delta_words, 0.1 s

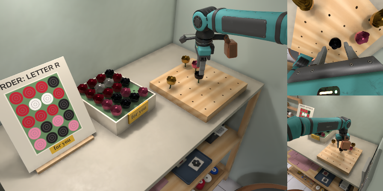R 253 601 939, 5 100 0, 2 0 100, 56. Camera 1515, 0 63 78, 100 -1 0

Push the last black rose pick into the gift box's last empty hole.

R right 1 down 5
